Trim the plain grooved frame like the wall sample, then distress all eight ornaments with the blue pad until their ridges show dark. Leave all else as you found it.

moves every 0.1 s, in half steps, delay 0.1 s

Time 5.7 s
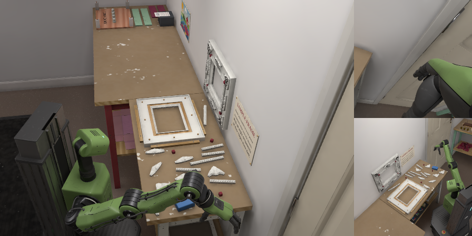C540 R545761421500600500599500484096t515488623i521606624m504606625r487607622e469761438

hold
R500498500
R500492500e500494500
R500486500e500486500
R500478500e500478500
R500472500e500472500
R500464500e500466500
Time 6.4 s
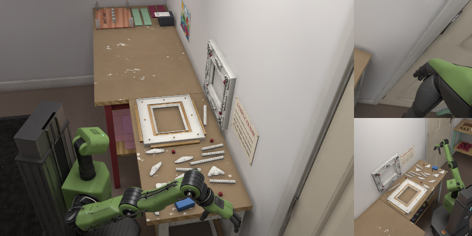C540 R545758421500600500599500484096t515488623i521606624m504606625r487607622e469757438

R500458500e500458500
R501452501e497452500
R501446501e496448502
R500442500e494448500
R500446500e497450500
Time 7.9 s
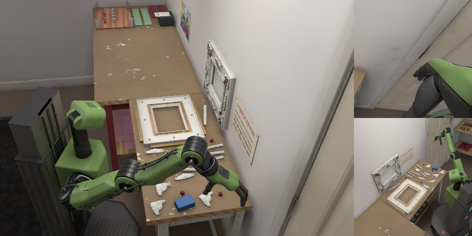C540 R545719421501600500599499484096t515488623i521606624m504606625r487607622e468720438

R501450499e500454500
R501450499e500454500
R503452500e500454500
R503448500e499452501
R503448500e499452501
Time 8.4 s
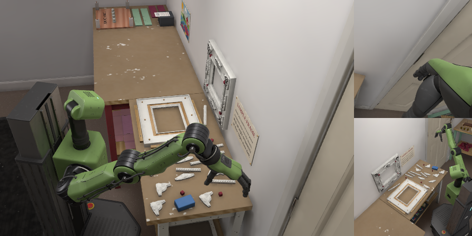C540 R545707421501600500599499484096t515488623i521606624m504606625r487607622e468707438

R503448500e499452501
R503450500e499452501
R503450500e500452500
R503450500e500454500
R501452499e500454500
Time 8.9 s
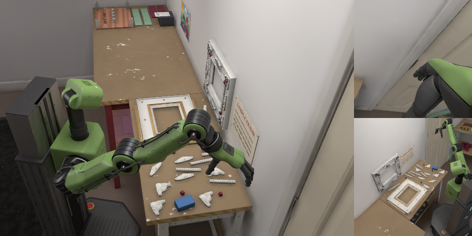C540 R545696421501600500599498484096t515488623i521606624m504606625r487607622e468695438

R501450499e500452500
R501448499e499452501
R501448501e499452501
R501450501e500454500
R503452500e500454500
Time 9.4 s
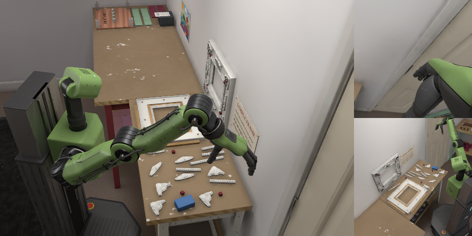C540 R545682421501600500599499484096t515488623i521606624m504606625r487607622e468682438

R503450500e500452500
R501450499e497452500
R500450500e500452500
R503454500e500454500
R503460500e506458500
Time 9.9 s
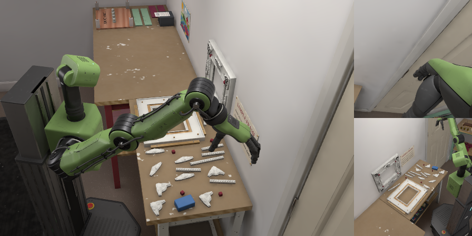C540 R545671421501600500599499484096t515488623i521606624m504606625r487607622e468670438

R503468500e506468500
R500476500e503476500
R499484501e500484500
R499488501e500490500
hold
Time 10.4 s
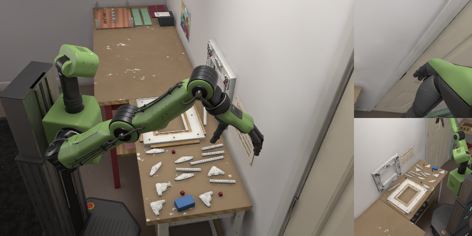C540 R545664421500600500599500484096t515488623i521606624m504606625r487607622e469664438

hold
hold
R499496499
R499486499e499488499
R500472500e500472500
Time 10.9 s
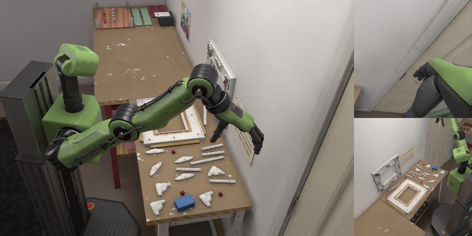C540 R545663421500600500599500484096t515488623i521606624m504606625r487607622e469663438

R501456501e499458501
R501446501e496448502
R500440500e493446502
R500444500e496448502
R500448500e497452500
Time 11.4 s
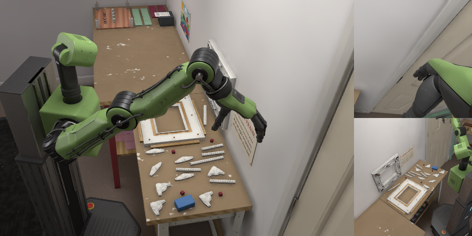C540 R545649421501600500599499484096t515488623i521606624m504606625r487607622e468650438

R503450500e500454500
R503450500e500452500
R503450500e500452500
R503452500e500454500
R503460500e504458498
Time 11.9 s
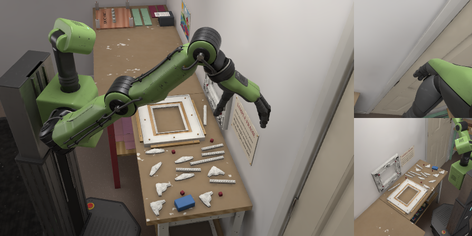C540 R545638421501600500599499484096t515488623i521606624m504606625r487607622e468638438

R503474500e506472500
hold
hold
R497500500
hold
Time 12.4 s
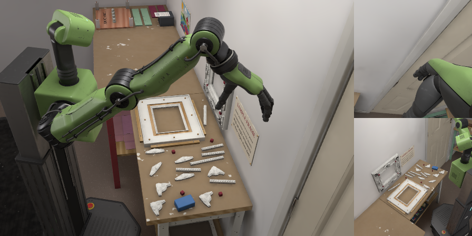C540 R545635421500600500599500484096t515488623i521606624m504606625r487607622e469634438

hold
B499500502
B497500508
B493500518
B488500531
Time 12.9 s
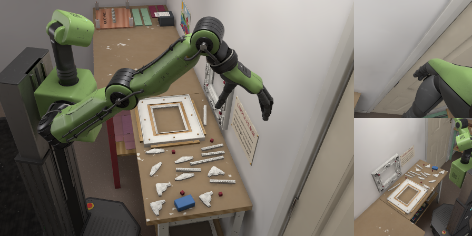C540 R546635424500600500599500486096t515488623i521606624m504606625r487607622e469634440

R499498504 B484499542
R499498507 B480499552
B477499560
B474498567
B472498575
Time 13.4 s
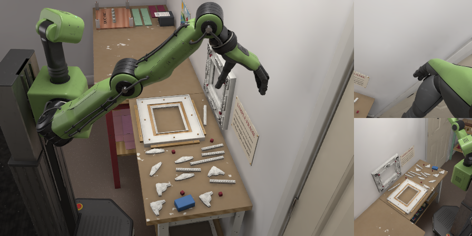C540 R547635459500600500600500508096t515488623i521606624m504606625r487607622e469634455

B469498579
B468498580
R498500501 B467497584
B468497584
B468497582
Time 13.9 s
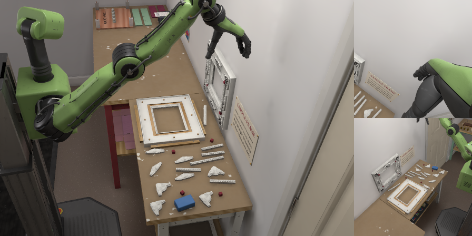C540 R542636504498600500593501537096t515488623i521606624m504606625r487607622e464635479

B470498576
B471498573
B473498567
B476499560
R499512462 B480499550
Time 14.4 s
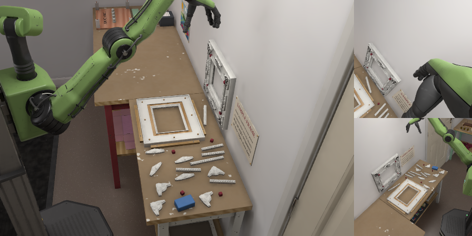C540 R521633540500600499582501557096t515488623i521606624m504606625r487607622e453634496

B484499541
R484512493 B487499535
B492499523
R478512492 B497500509
hold
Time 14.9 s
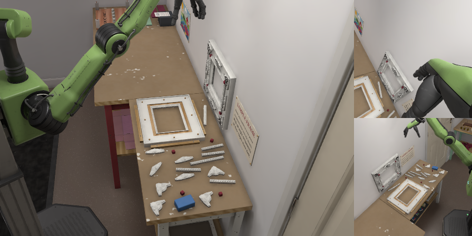C540 R511632551500600500576500565096t515488623i521606624m504606625r487607622e448634502

hold
hold
R478512494
hold
hold
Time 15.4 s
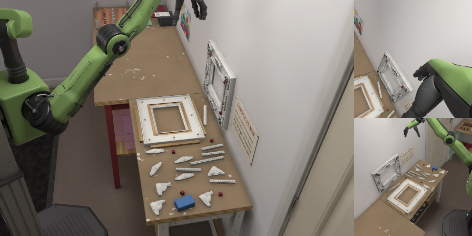C540 R512632550500600500576500564096t515488623i521606624m504606625r487607622e448633501

hold
hold
hold
hold
E494502
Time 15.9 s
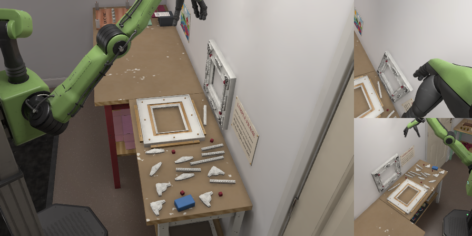C540 R513633550500600500576500564096t515488623i521606624m504606625r487607622e448633501

R486516490 E475507
E447514
E414523
E384532
E360539
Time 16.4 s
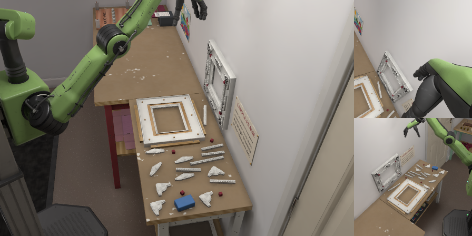C540 R513633550500600500576500564096t515488623i521606624m504606625r487607622e448633501

E344543
E336545
E337544
E349541
E369536
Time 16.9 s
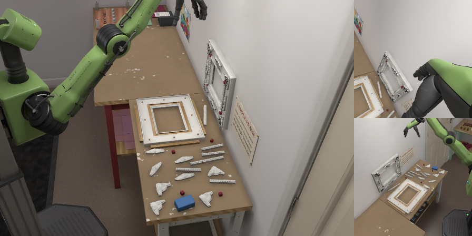C540 R513633550500600500576500564096t515488623i521606624m504606625r487607622e448633501

E397528
E431519
hold
hold
hold
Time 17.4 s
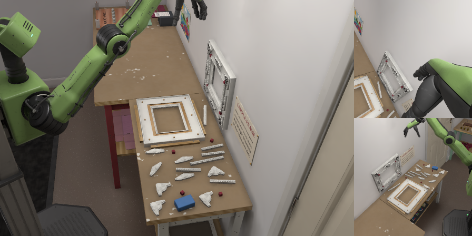C540 R513633550500600500576500564096t515488623i521606624m504606625r487607622e448633501

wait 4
Rm500499500
Ri498500500m500485500r500492501
Ri496500500m500453485r500462496
Ri495500500m501444465r502437471
Ri496500500m502456453r502445450
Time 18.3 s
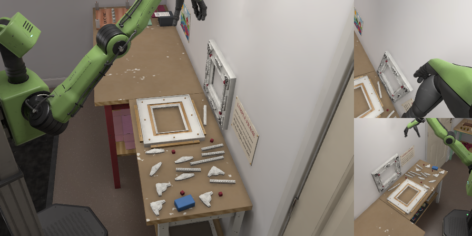C540 R513633550500600500576500564087t515488623i518605624m504575620r487583622e448633501

Rm502481463r503470453
Rr501494471
Rm501499493
Rr500501495
R489528489500502504500t500508501i500487501
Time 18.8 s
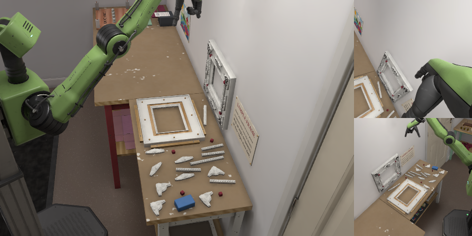C540 R513633550500600500576500564072t515488623i515605624m506544575r490540568e448633501

R501552486499506510500t500512501i500483501
R518578484499510514500t500513501i500485501
R532596483499514516500t500513500i500487500
R538606481499518516500t500513500i500486500
R538610479497520514500t500513500i500488500
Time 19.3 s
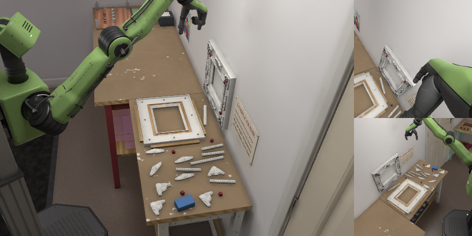C540 R520646549489599499581509558045t515504624i515585625m506544574r490540566e454639501

R532612475497520512500t500512500i500488500
R529612472497520512500t500511500i500489500
R525610468497522512500t500510500i500496500
R521608464497522510500t500509500i500495500
R519610464497522508500t500503499i500494499
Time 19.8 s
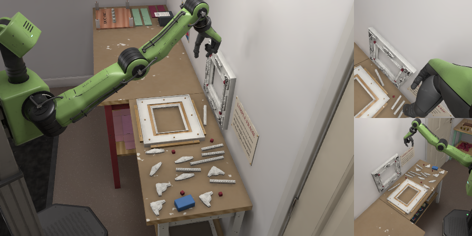C540 R532672545478597499588521542021t515521624i515569625m507544574r490540566e466662504

R520610462497522508500t502522494i504474492m500500498r500500498
R518610457497522506500t500502500i500499500m500500501r500500499
R515606451497522506500t501521494i502483494m500500499r500500498
R509608449495522506500t499492503i497514504m500500501r500500501
R507606444496522504500t499494502
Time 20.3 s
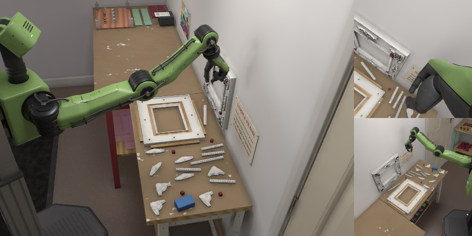C540 R542697537471596501593528523000t516537621i517553622m507544573r490540565e473682501

R503608442494522503500
R502606438494522501500i499505501
R498604434494522501500
R494602429494522501500
R493600427494524499500
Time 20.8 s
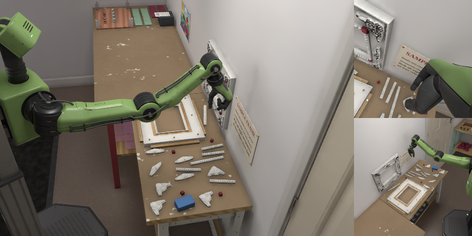C540 R547722525469595502595531502012t515528624i515566625m507544574r490540566e475702494

R493598423492524497500
R491594419492522495500
R492590415493522493500
R490588413493522491500
R490584409493522489500
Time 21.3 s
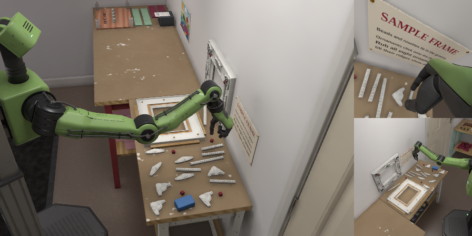C540 R549745509473596501594527480013t515527624i515566625m507544574r490540566e473720483

R489580403491522487500
R491576399493522485500
R493570397494522481500
R498562393494520477500
R497550399494516475500
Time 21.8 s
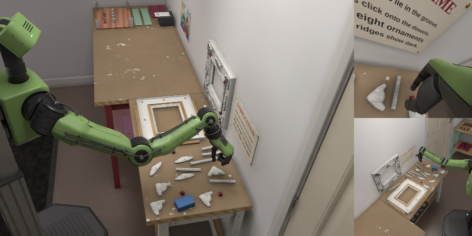C540 R553765486488599497590510458013t515527624i515566625m507544574r490540566e467734468

R498538409496512478500
R494522433499508484500
R490508457501504492500
hold
hold
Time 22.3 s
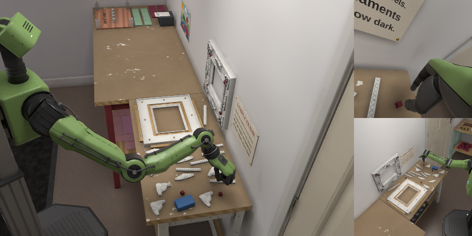C540 R556771475500600495588498452013t515527624i515566625m507544574r490540566e464738459

hold
R477496468502508500500
R472494455502518500500
R465492441504526498500
R462494432504532498500
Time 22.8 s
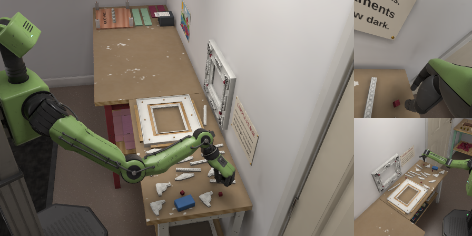C540 R554771472499600496583499445013t515527624i515566625m507544574r490540566e464738456

R458494428504536500500
R458494428502538500500
R456496430502538500500
R456496430500538500500
R456498432500536500500
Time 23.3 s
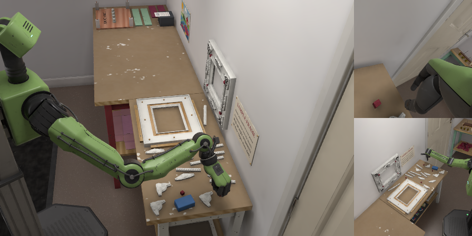C540 R549770459499600498561499421013t515527624i515566625m507544574r490540566e463737450

R456500432500536500500
R456504432500538500500
R456504434500538500500
R456508434498536500500
R455512438498534500500
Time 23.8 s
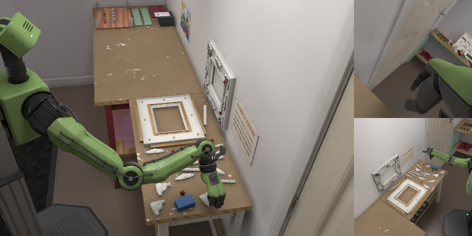C540 R544770446498600498531498405013t515527624i515566625m507544574r490540566e463735446

R457524448500530500500
R461530460500524500500
R466522473
R472508481500504500500
hold
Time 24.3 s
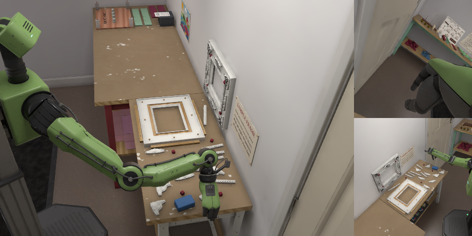C540 R540776439498600497512497401013t515527624i515566625m507544574r490540566e463735446

hold
B501500501
B509500511
B521501528
R480500494 B533501544
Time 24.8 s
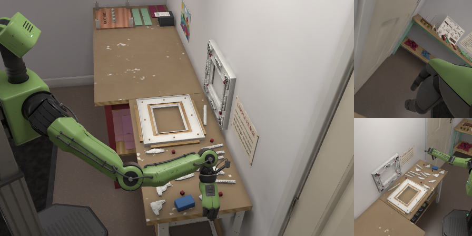C540 R542776443498600498513498401013t515527624i515566625m507544574r490540566e467735452

B536502547
B531501539
B517500523
hold
R482482496
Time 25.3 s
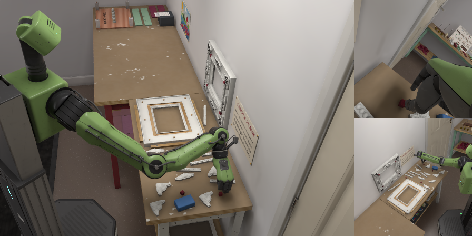C540 R556778476497600497525498403013t515527624i515566625m507544574r490540566e478738471

hold
hold
R513514499
hold
hold
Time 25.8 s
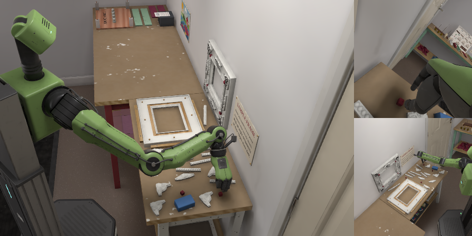C540 R555777474497600498525498403013t515527624i515566625m507544574r490540566e478737471

hold
hold
R500504500500500500500
R498510501
R498534501500498498500
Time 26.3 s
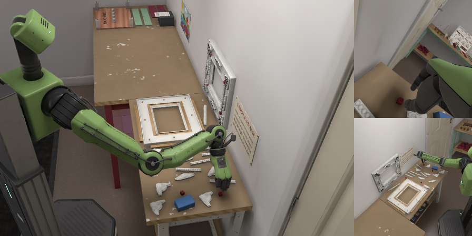C540 R554777474498600498525498403013t515527624i515566625m507544574r490540566e478737472

R502550500500496498500
R502538500
hold
R496498501
hold
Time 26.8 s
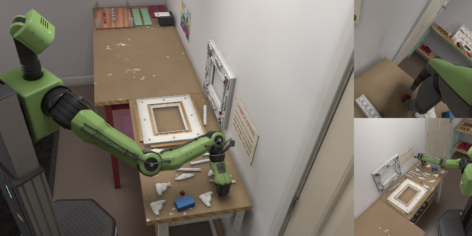C540 R555784474499600498527499404013t515527624i515566625m507544574r490540566e477739472

R496498501500500500500
hold
R496498501
hold
R493498503
hold
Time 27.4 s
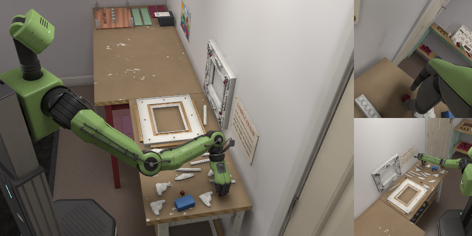C540 R555783474499600498527499404013t515527624i515566625m507544574r490540566e477739472

hold
R496508499498496500500
R497518497499494498500
R496520499
R496516501
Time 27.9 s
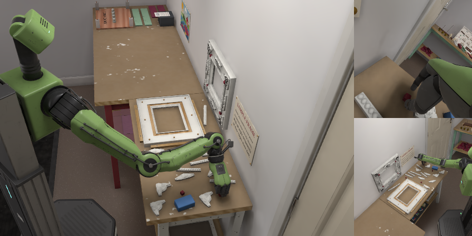C540 R555786474500600498530498405013t515527624i515566625m507544574r490540566e476740471

R496512501
R496510501t500505500i500496500
R496506501t500506500i500495500
Ri500495500
Rt500505500i501494500
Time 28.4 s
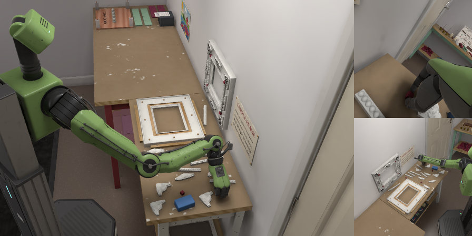C540 R555789473500600498530498405005t515533624i515561626m507544574r490540566e475741472

R497500503t500504500i501495500
Rt500502500
Rt501504498i501496498
Rt501508497i501492497m500500497r500500497
Rt501509497i501492497
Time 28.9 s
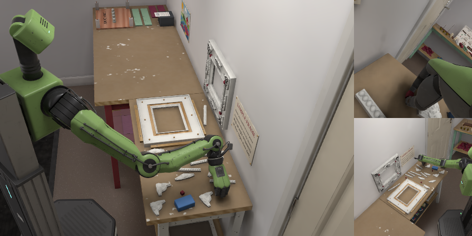C540 R555789474500600498530498405003t515534624i516559625m507544573r490540566e476741472

Rm500500497r500500497
Rm500500497r500500497
Rm500500497
Rm500500497r500500497
hold
R496498501m500500497r500501497
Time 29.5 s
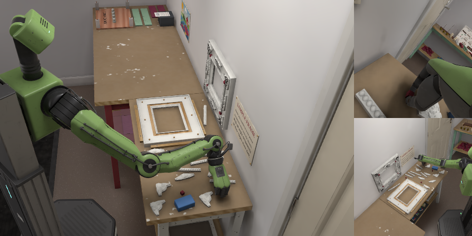C540 R555789474500600498530498405002t515534624i516559625m507544568r490540560e476741472

R496490501498498500500
R498482501
R498470501498496501500m500500497r500501498
R499458504498494501500
R503442513498488501500
